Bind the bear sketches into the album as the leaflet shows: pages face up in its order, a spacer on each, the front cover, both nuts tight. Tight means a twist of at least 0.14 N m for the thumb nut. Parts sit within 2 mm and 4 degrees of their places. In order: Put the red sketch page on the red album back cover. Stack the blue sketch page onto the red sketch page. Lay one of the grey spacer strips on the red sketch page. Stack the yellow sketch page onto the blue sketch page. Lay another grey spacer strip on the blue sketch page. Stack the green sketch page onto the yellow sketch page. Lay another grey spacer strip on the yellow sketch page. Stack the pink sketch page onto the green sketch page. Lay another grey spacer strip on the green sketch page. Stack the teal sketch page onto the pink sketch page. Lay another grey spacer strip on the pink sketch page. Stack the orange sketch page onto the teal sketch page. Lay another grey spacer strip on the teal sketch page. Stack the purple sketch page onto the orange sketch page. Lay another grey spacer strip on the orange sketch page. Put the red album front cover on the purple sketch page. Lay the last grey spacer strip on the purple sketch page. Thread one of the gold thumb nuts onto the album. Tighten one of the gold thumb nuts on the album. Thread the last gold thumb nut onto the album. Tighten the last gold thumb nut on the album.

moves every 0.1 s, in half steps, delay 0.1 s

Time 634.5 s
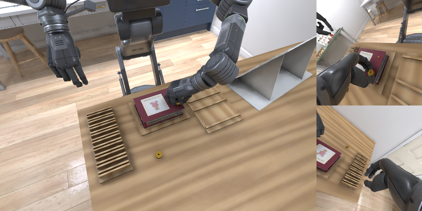C552 R435591350500600500532500405010t515534624i524559625m507559625r490540566l478539560e354539404 L514625355498600500590502457015t516468624i524437625m506438625r490458556l478458551e556562413

L499496506502562499500
L499496506502530499500
hold
hold
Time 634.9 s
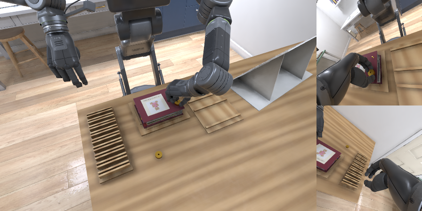C552 R435591350500600500532500405010t515534624i524559625m507559625r490540566l478539560e354539403 L514625355498600501574502433016t516468624i524437625m507438625r490458556l478458551e543561409

hold
Lt497490497i498505498m499505498r500499500
Lt497491497m499504498
Lt498490497m500504498
L500496504500498500500t499495499i500502500m501502500
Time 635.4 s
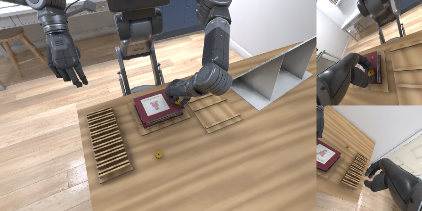C552 R435591350500600500532500405010t515534624i524559625m507559625r490540566l478539560e354539404 L514625356498600502574502433016t516469624i524437625m506438625r490457556l478458551e543561408

L499496503500496500500t501500500i501500500m501500500r500501500
L499496503500470500500t501500500i501499500m500499500
L500498504500436500500t500501500i500498500m500498500e601506534
L503498505500414500500t499501499i500498500m500497500
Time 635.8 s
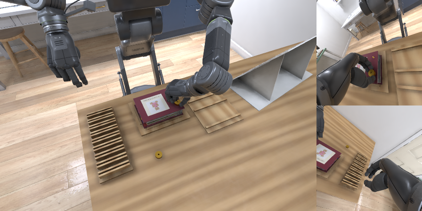C552 R435591350500600500532500405010t515534624i524559625m507559625r490540566l478539560e354540403 L514625355499600501584502446020t517471624i525436625m506437625r490458556l478458551e554562412

L504498507500398500500t500502499i500497500m500497500
L503498505498390501500i500498500
L500496504499402503500m500498500r500500501l500500501e582486555
L499496503499416503500m500498500r500500503l500501504e557466535
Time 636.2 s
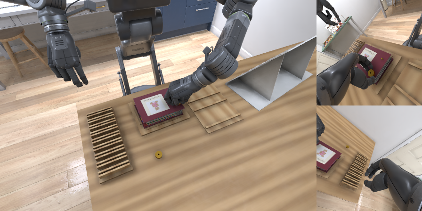C552 R436591350500600500532500405010t515534624i524559625m507559625r490540566l478539560e354540404 L514625356499600500599501516025t516473623i525433625m506434625r490458556l478458551e576561424

L500498500498426501500t499501501i499499500r500501504l500501503
L501500502500432500500r500501507l501502505
L502498503500436500500r500501505
L500498504500442500500r500500504l500500503e511494510
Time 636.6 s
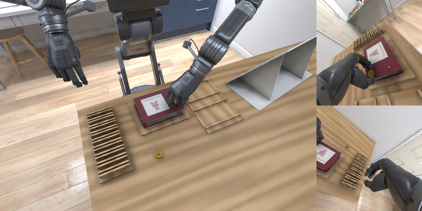C552 R435591350500600500532500405010t515534624i524559625m507559625r490540566l478539560e354540404 L514625355499600499577501564027t515474624i524432625m506432625r490460563l478460556e582553427

L498498504498442501500r500500502l500500502e507532515
L501500502500434500500r500500502
L503498501500424500500
L502496499497418499500l501500501
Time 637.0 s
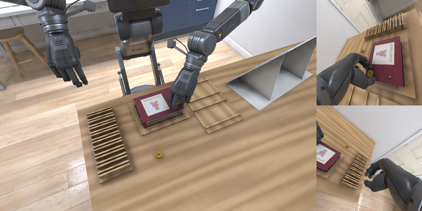C552 R435591350500600500532500405010t515534624i524559625m507559625r490540566l478539560e354540404 L514625356499600499541501591027t515475624i524432625m506432625r490460566l478461559e582560429

L500498500499406498500
L500498500500390500500
L500498500499382498500e418538452
L503498501501388497500
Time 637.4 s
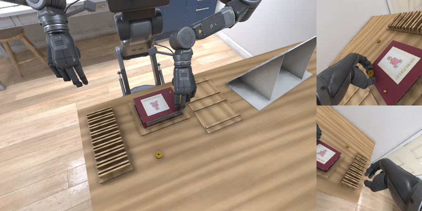C552 R435591350500600500532500405010t515534624i524559625m507559625r490540566l478539560e354540403 L514625356499600498469501595027t515475624i524432625m506432625r490460566l479461560e570569423

L501498502501426497500
L500498504501470497500
hold
hold
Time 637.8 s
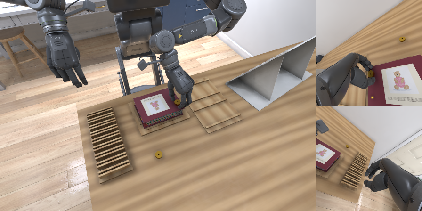C552 R435591350500600500532500405010t515534624i524559625m507559625r490540566l478539560e354540403 L514624355502600498432502573027t515474624i524432625m506432625r490460566l479461560e562571419

hold
hold
L501500502t500495500i500504500m500505500
L501500502501504502500
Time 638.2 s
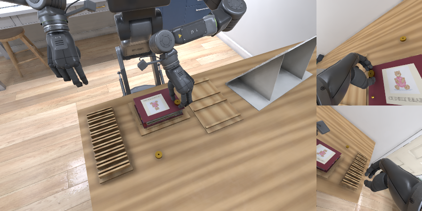C552 R435591350500600500532500405010t515534624i524559625m507559625r490540566l478539560e354540403 L514624355502600499432502573027t515474624i524432625m506432625r490460566l479461560e562571419

L502500503t500495500i500504500m500505500
L502500503500512500500t500499500i500499500m500501500
L501500502500552500500t501488497i499504499m500505498r500500499l500500499e542482518
L501500502500592500500t502477492i499509497m499510495r500500497l500500497
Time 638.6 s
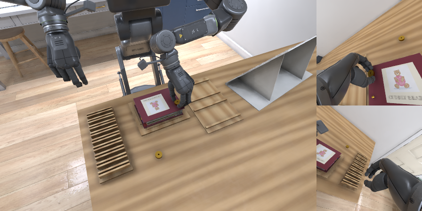C552 R435591350500600500532500405010t515534624i524559625m507559625r490540566l478539560e354540403 L514625355501600499439502579020t515471625i523436625m506436626r490460566l479461560e566570421

L504498502498612501500t502473489i499511496m499512494e582464545
L504498502499614503500t501476491r500500497l501500497
L504496502499602503500t500477491m500512495r500500497e553452528
L503496501499586503500t499478491r500500497l501499498
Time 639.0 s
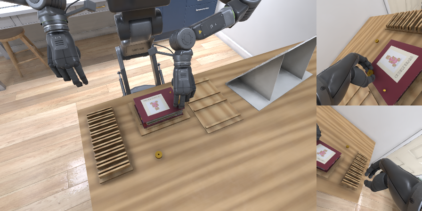C552 R435591351500600500532500405010t515534624i524559625m507559625r490540566l478539560e354540403 L514625356500600499514501599014t518467624i524439624m506437624r490460562l479461556e581562428

L503496501498578501500t498479492i498509498r500500497l500500498e514454500
L503496501498570501500i499508498m500511496r500500497l500500498
L502496499499562503500t498480493l500500498
L503496498499560503500t498482494i499507498m500511496r500499498l500499498
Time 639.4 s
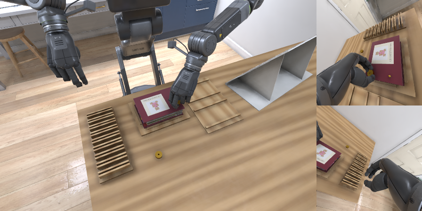C552 R435591350500600500532500405010t515534624i524559625m507559625r490540566l478539560e354540404 L514625356500600499563501578015t517468624i524439624m506437625r490460559l479460553e582554428

L502496499498562501500t497483494i499506498m500510496
L502496499498570501500t497484495i499505499m500509497r500499498l500499499e476550492
L502496499499578503500t497485495i499504499m499508497r499499499l500499499
L502498499499584503500t497486496m499508497
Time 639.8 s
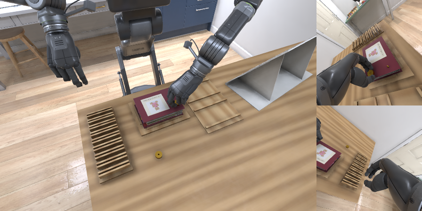C552 R435591350500600500532500405010t515534624i524559625m507559625r490540566l478539560e354540404 L514625356499600500592501540015t517468624i524439625m507437625r490459557l478459551e578562426

L501498497500598500500t497487496r500498499
L499498498500608500500t496488496i499504499m500507497
L499498498501604502500t496489496
L499498498501590502500i499503499
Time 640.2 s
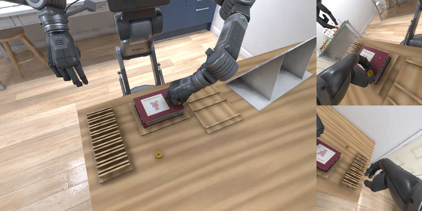C552 R435591351500600500532500405010t515534624i524559625m507559625r490540566l478539560e354540403 L515625356498600501595502469016t516468624i523438625m506437625r490457556l478458551e558564414

L498496501500572500500t496488496i499504498
L497496502500540500500t496486496i499506498m500509497
Lt497483494i499507498m500510496
Lt497482494
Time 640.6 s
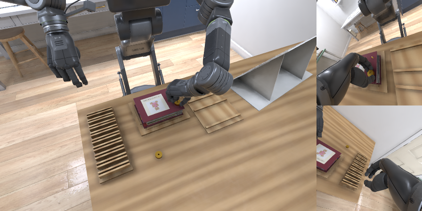C552 R435591350500600500532500405010t515534624i524559625m507559625r490540566l478539560e354540403 L515625356498600502575502434016t516468624i523439624m507437625r490457556l478458551e544562409

hold
Lt498489497i500504499m499506498
L496496500500498500500t500498500i500501500m500501500
L497496499500484500500t500501500i500499500m500499500
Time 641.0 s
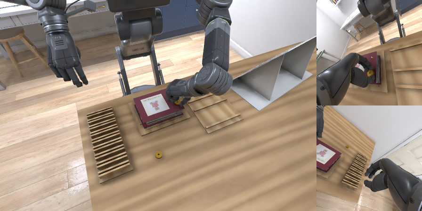C552 R435591350500600500532500405010t515534624i524559625m507559625r490540566l478539560e354540403 L515625356499600502575502434017t516469624i524439625m507437626r490457556l478458551e543562409

L498496501498452501500t500501500i499498500m500499500e580504523
L499498503498424501500t499501500i499498500m500498500
L501498506500406500500t499502500i500498500m500497500
L500496504500392500500t500502499i500498499e613508568
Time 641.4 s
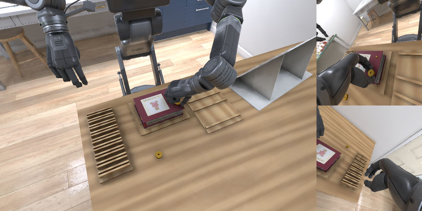C552 R435591350500600500532500405010t515534624i524559625m507559625r490540566l478539560e354540403 L514625355499600501597501476022t515472625i523435625m507434626r490457556l478458551e563563416

L499496503499394503500t501502499
L498496504498408504500i500499500m500499500r500501501l500501501e572476547
L499498503498418501500t500501501i500499501r500501502l501502503
L501496502500426500500t499501501r500502506l500502505
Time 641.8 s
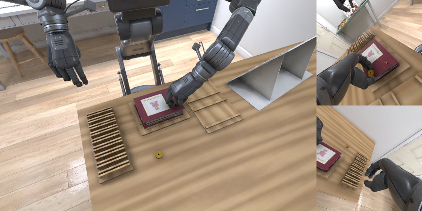C552 R435591350500600500532500405010t515534624i524559625m507559625r490540566l478539560e354540404 L514625356499600500590501544026t516474624i523433625m507432626r490458557l478460552e579559426

L499498503499434503500i500499501r500501504
L498498504499440503500i500499500l500500502e513486509
L498498504500440500500r500502503l501500502e508518514
L501498502500434500500r500502503e501542513
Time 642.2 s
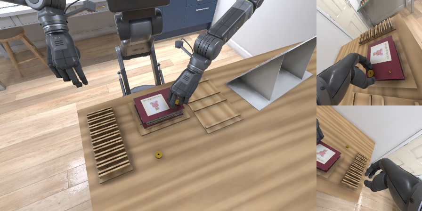C552 R435591350500600500532500405010t515534624i524559625m507559625r490540566l478539560e354540404 L514625356499600499560501580027t515474625i523432625m507432626r490460562l478461556e583557429

L503498501500426500500r500501503l500500502
L503496501499422498500l500500502
L500496500499410498500r500499501
L500498500499394498500r500499501e444540467
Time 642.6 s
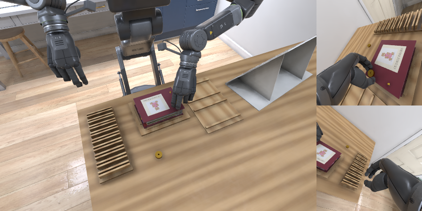C552 R435591350500600500532500405010t515534624i524559625m507559625r490540566l478539560e354540403 L514625356500600499507501600027t515474625i523432625m507432626r490460565l479461559e579566429

L502498499499384498500l500500501
L502498499499382498500e410532450
L501498502502410499500
L500498504501458497500
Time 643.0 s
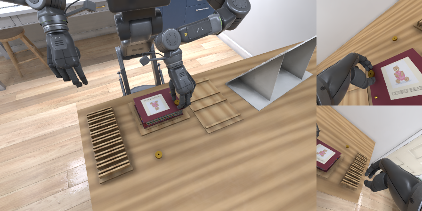C552 R435591350500600500532500405010t515534624i524559625m507559625r490540566l478539560e354540403 L514625355500600498435501576027t515474625i523432625m507432626r490460566l478461560e563573420

L503500505501490497500
hold
L501498502
hold
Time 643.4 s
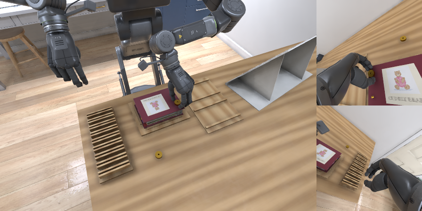C552 R436591350500600500532500405010t515534624i524559625m507559625r490540566l478539560e354540403 L514625356501600498432502573027t515474625i523432625m507432626r490460566l478461560e562573420

Lt500496500i500503500m500504500
L501498502500502500500t500494500i500504500m500506500
L501498502500504500500t500494500i500504500
L502498503500504500500t500499499m500501499
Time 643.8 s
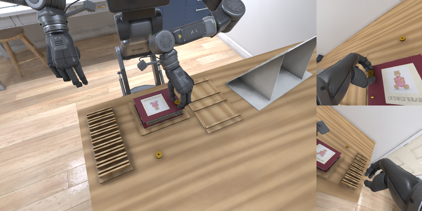C552 R435591350500600500532500405010t515534624i524559625m507559625r490540566l478539560e354540403 L514625355501600499433502574020t515471625i523436625m507437626r490460566l478461560e562573420

L502498503500514500500t501488497i500504499m499505498r500500499l501500499
L503498501500556500500t502479493i499508498m499510496r500500497l501500497
L503498501501596502500t502476491i499509497m499512495e575470538
L504498502501612502500t501476491i499509497m500512495r500500497l501500497
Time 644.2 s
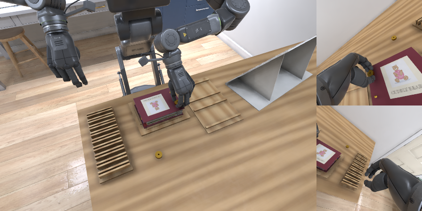C552 R435591350500600500532500405010t515534624i524559625m507559625r490540566l478539560e354540403 L514625356501600499465501594016t517469624i523439625m506438625r491460563l479461557e571570424

L504496502498614501500t500478492i499507497r500500497e570460541
L503496501498600501500t499480493i499507498m500511496l500500498e552452527
L503498501499584503500t498482494i499506498m499510496r499500497l500500498
L503498501499576503500t498484495i499505499m499509497l500500498e518456503
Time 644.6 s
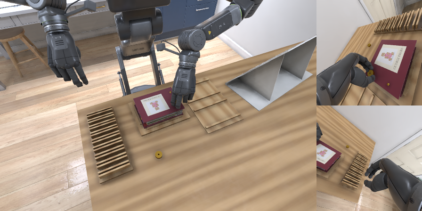C552 R435591350500600500532500405010t515534624i524559625m507559625r490540566l478539560e354540404 L514625356500600499537501593015t517469624i524439625m506438625r490460560l479461555e582561429

L503498501499572503500t498485495i499504499m500508497r500499497l500499498
L503496498499566503500t498486496l500499498
L503498498499564503500t498487496i499504499m500508497
L502496499498566501500t498488496i499503499m499507497r499499499l500499499e483530492
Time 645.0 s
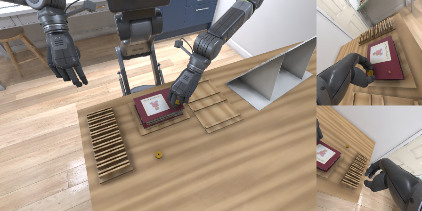C552 R435591350500600500532500405010t515534624i524559625m507559625r490540566l478539560e354540404 L514625356499600500577501564016t516469624i524439625m507438625r491459557l479460552e582557428

L502496499498572501500t497488497m499506498l500499499e471546487
L501498497499578503500r500499499
L501498497501588502500t497487496m500507497r500498499l500499499
L501498497501604502500
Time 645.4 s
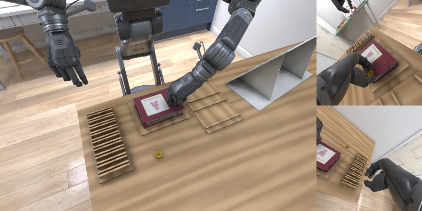C552 R435591351500600500532500405010t515534624i524559625m507559625r490540566l478539560e354540404 L514625356499600500599501512017t516469625i524438625m506438625r490458556l478458551e573564423

L499498498501608502500
L499498498501598502500
L497498499500588500500i499505498
L497496499500564500500t497487496m500508497
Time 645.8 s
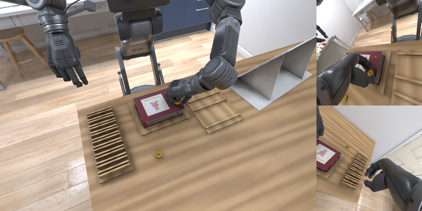C552 R435591350500600500532500405010t515534624i524559625m507559625r490540566l478539560e354540403 L515625356499600502583502444016t516469624i524437625m506437625r490457556l478458551e550563411

L497496502500532500500t497486496m500509497
Lt497485495i499507498
Lt497484495m499510496
Lt497485495i499506498m499509496
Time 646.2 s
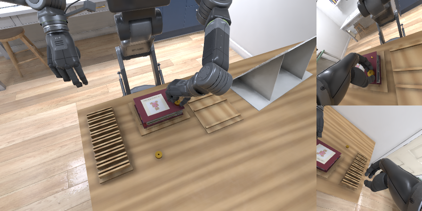C552 R435591350500600500532500405010t515534624i524559625m507559625r490540566l478539560e354540403 L515625356499600502575502433016t516469624i524438625m506437626r490457556l478458551e543562409

L496496500t499493498i499503499m500505498
L496496500500498500500t501500500i500499500m501500500
L496496500498474501500t500501500i500499500m500499500
L498496501498440501500t500501500i500498500m500498500e596512532
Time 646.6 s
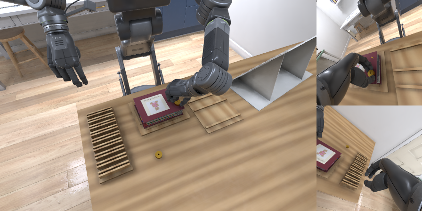C552 R435591350500600500532500405010t515534624i524559625m507559625r490540566l478539560e354540404 L514625355499600501579502439020t517471625i524437625m507436626r490457556l478458551e547562410

L502498503501418502500t499501500i500498500m500497500
L500498504501404502500t499502500i500497500m500496500e614510561
L500496504498392501500i500497500
L499496506498400501500t499502500i500498500m500498500r500501502l500501501e591488559
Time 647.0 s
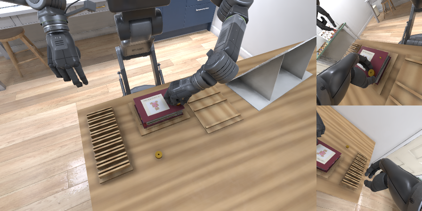C552 R435591350500600500532500405010t515534624i524559625m507559625r490540566l478539560e354540404 L514625355499600501600501503025t516473625i524433625m507432626r490457556l478458551e571564421

L498496504499414503500i500500501
L498498501498424501500r500502506l501502505
L501498502500428500500i500500501r500501504l501501503e532462518
L499498503500432500500i500499500l501501506e524474516
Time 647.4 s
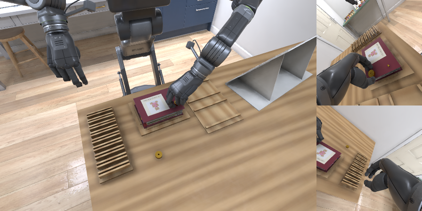C552 R435591350500600500532500405010t515534624i524559625m507559625r490540566l478539560e354540404 L514625356499600500582501558027t516474625i524433626m507431626r490459561l478460555e581558428

L499498503498434501500r500500502e513514518
L499498503499434503500l500501504e503538517
L501498502500426500500r500500502
L503496501499420498500r500500502
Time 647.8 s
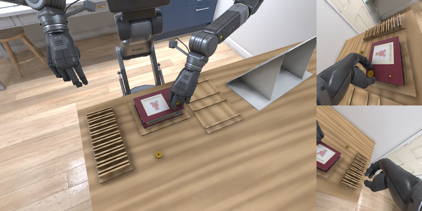C552 R435591350500600500532500405010t515534624i524559625m507559625r490540566l478539560e354540404 L514625356499600499544501590027t515474625i524432626m507431626r490459563l478461559e582563431

L500498500499412498500r500500502
L502498499500400500500
L502498499500388500500r500501501e430538459
L500498500501384497500r500501501
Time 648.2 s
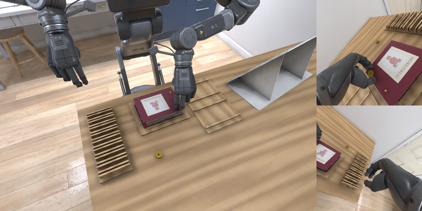C552 R435591350500600500532500405010t515534624i524559625m507559625r490540566l478539560e354540403 L514625355499600499474501597027t515474625i524432626m507431626r490459565l478461560e573571426

L501498502501396497500
L500500504501440497500
L502498503501478497500
hold
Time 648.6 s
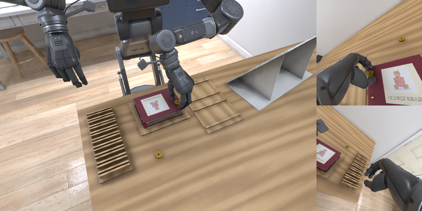C552 R435591350500600500532500405010t515534624i524559625m507559625r490540566l478539560e354540403 L514625355501600498432502573027t515474625i524432626m507431626r490460566l478461560e561576421

hold
hold
hold
hold
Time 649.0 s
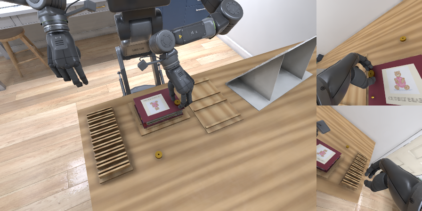C552 R435591350500600500532500405010t515534624i524559625m507559625r490540566l478539560e354540403 L514624355501600499432502573027t515474625i524432626m507431626r490460566l478461560e561576421

hold
L502500503500502500500t500498500i500502500m500502500e502494496
L502500503500504500500t500494500i500506500m500506500
L502498503500504500500i500506500
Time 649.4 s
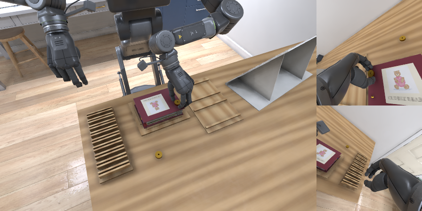C552 R435591350500600500532500405010t515534624i524559625m507559625r490540566l478539560e354540403 L514625356501600499433502574023t516472625i524434626m507434626r490460566l478461560e562575420

L501498502500512500500t500497499i500502499m500502499
L501500502500550500500t500489496i499504498m499504497r500499498l501499498
L502498503500592500500t501484495i499506498m499506497r500500497e575472538
L504498502498614501500t501480493i499508497m500508496r500500497l501500497
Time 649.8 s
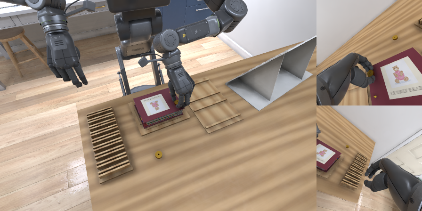C552 R435591350500600500532500405010t515534624i524559625m507559625r490540566l478539560e354540403 L514625356502600499463501593017t516469624i524438625m506437624r490460564l479460558e570572424

L504498502499614503500t502473489i498511496m500512495r500500497l500500498
L503496501499602503500r500500497l500500498e555452527
L500496500499588503500t500474490i498512496m500512495r500500497l501500498
L500496500499580503500r500500497l501499498e519452500
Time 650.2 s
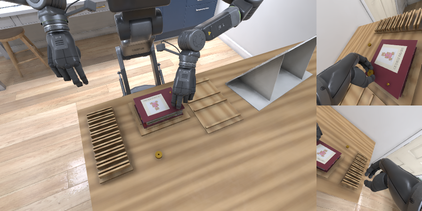C552 R435591350500600500532500405010t515534624i524559625m507559625r490540566l478539560e354540404 L514625356500600499536501593015t517468624i524439624m506437624r490460561l479460555e582563430

L500496500499574503500t500475490l500499498
L502496499498568501500t500477491i498510497m499511496r500499497l500500498
L500496500498564501500t500479492i498508497m499510497l500500498
L500496500499566503500t499481493m500508497l500499498
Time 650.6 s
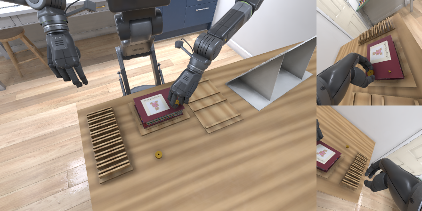C552 R435591350500600500532500405010t515534624i524559625m507559625r490540566l478539560e354540404 L514625356500600499577501563015t517468624i524439625m506438624r491459557l479460552e582559429

L500496500501572502500t499482494i498507498r499499499e470520479
L500496500501578502500t498483494i499507498m500507497
L500498500500586500500t498484495r499498499
L500498500500602500500m500506498
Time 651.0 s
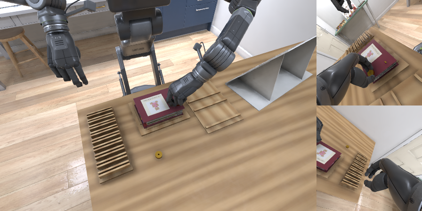C552 R435591350500600500532500405010t515534624i524559625m507559625r490540566l478539560e354540403 L514625356499600500599501512015t517468624i524438625m506437625r490458556l478459551e573563423

L498496501501606502500m500507498e391496431
L498496501501600502500
L498498501500588500500
L497496502502564499500
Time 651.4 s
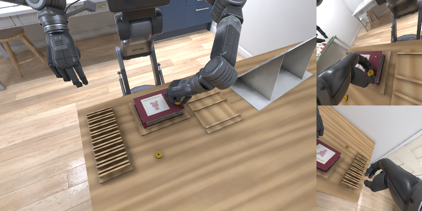C552 R435591350500600500532500405010t515534624i524559625m507559625r490540566l478539560e354540403 L515625356498600501583502444015t517468624i524438625m506437625r490457556l478459551e550562411

L498496504502530499500t497486495m500506497
hold
hold
hold
